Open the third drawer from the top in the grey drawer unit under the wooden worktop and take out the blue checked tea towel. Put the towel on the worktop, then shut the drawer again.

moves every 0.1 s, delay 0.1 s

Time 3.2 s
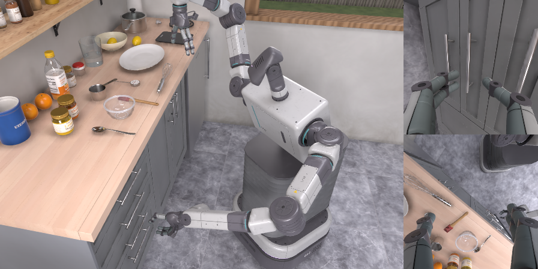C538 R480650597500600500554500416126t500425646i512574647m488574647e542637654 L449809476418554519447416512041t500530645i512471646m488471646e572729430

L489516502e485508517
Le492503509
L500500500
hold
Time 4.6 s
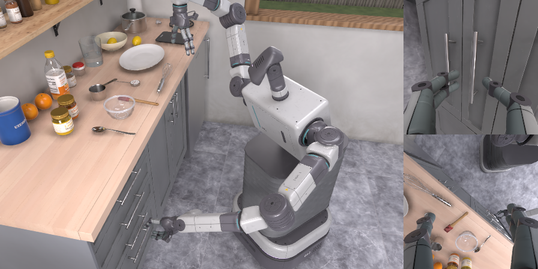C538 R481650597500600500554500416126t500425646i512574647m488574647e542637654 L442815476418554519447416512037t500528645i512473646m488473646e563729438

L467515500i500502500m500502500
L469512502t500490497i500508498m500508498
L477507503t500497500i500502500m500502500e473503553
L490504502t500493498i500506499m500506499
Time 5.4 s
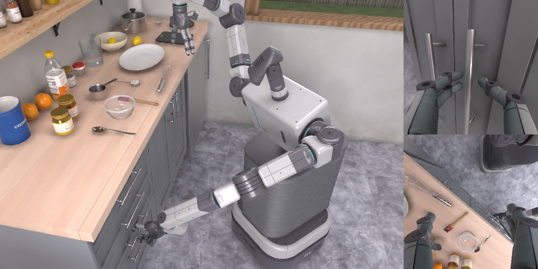C538 R480650597500600500554500416126t500425646i512574647m488574647e542637654 L428821477418554518447416512030t500524645i512477646m488477646e546725463

hold
L504499501
hold
L504498500
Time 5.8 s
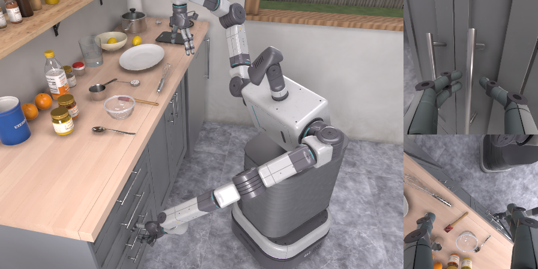C538 R480650597500600500554500416126t500425646i512574647m488574647e542637654 L428821477418555518447416512030t500524645i512477646m488477646e546725463

hold
L503498500
hold
Lt500496500i500505500m500505500
hold
Lt500496500
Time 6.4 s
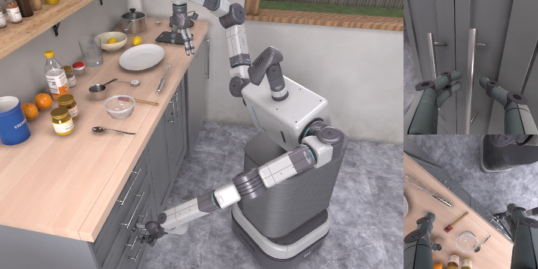C538 R480650597500600500554500416126t500425646i512574647m488574647e542637654 L429821477418555518447416512027t500523645i512478647m488478647e547725462

Lt500496500i500505500m500505500
Lt500496500i500505500m500505500
Lt500496500i500505500m500505500
Lt500496500i500505500m500505500
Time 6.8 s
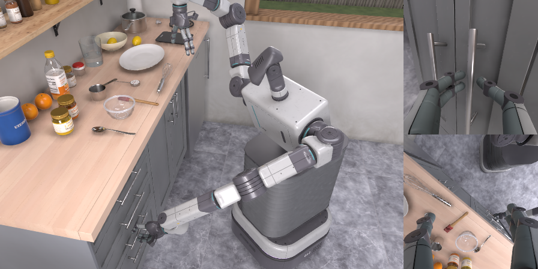C538 R480650597500600500554500416126t500425646i512574647m488574647e542637654 L429821477418555518447416512015t500517645i512485647m488485647e547725462

Lt500496500i500505500m500505500
Lt500496500i500505500m500505500
Lt500496500i500505500m500505500
Lt500496500i500505500m500505500
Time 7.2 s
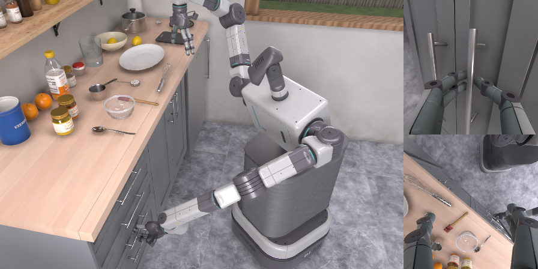C538 R480650597500600500554500416126t500425646i512574647m488574647e542637654 L429821477418555518447416512007t500513645i512489647m488489647e547725462

Lt500496500i500505500m500505500
Lt500496500i500505500m500505500
Lt500496500i500503500m500503500
Lt500499500i500501500m500501500
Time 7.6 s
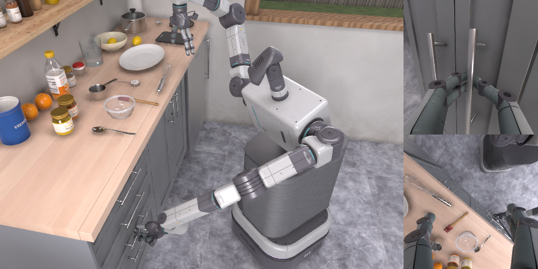C538 R480650597500600500554500416126t500425646i512574647m488574647e542637654 L429821477418555518447416512000t500509645i512495647m488495647e547725462

Lt500492496i500507497m500507497
L506498500t500481490i500516492m500516492
L510498499t500472482i500523487m500523487
L516499497t500473482i500522487m500522487
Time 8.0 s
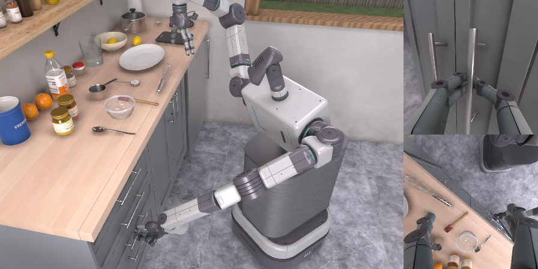C538 R480650597500600500554500416126t500425646i512574647m488574647e542637654 L429822477418555518447416512000t500506645i512498646m488498646e547725460

L523498496t500472482
L535499494i500521487m500521487
L549499491
L556498489
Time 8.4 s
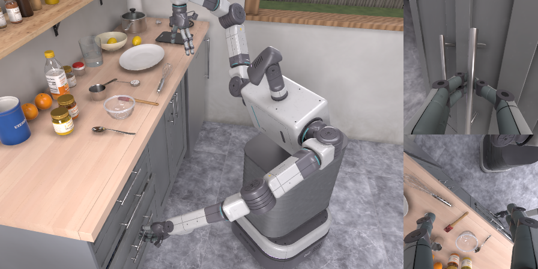C538 R481650597500600500554500416126t500425646i512574647m488574647e542637654 L441822475418555518446416512000t500505644i512500645m488500645e560731443

R501499500 L555498489t500475483i500520488m500520488e559526456
L555497488e556518466
L554496488
R502498500 L556497488
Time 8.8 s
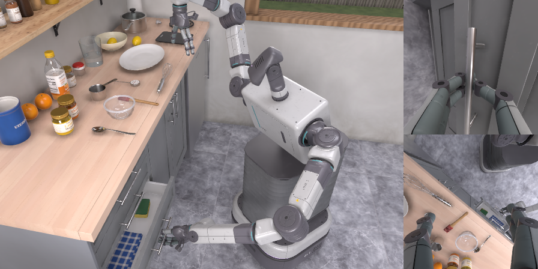C538 R480650597500600500554500416126t500425646i512574647m488574647e542637654 L463822470418555518446416512000t500502643i512500645m488500645e586741427

L556497488t500477484
L555497488e554506485
L556497488e556505489
L556497487e554501491
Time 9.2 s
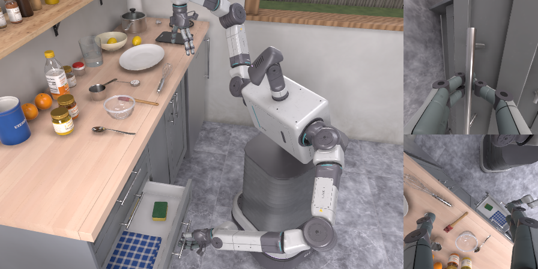C538 R481650596500600500554500416126t500425646i512574647m488574647e542637654 L488822464418555518446416512000t500502643i512500645m488500645e610745420

L555497487e552496493
L555497487
L555497488
L554497488
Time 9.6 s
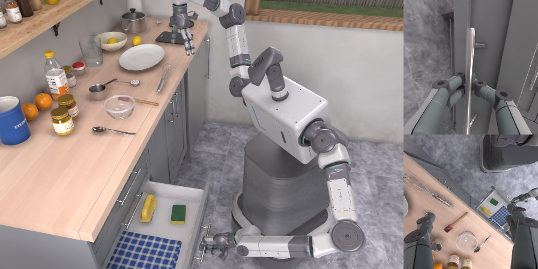C538 R481650596500600500554500416126t500425646i512574647m488574647e542637654 L508822460418555518447416512000t500502643i512500645m488500645e632743418

L554497487
L548497489
L537497491
L523497495
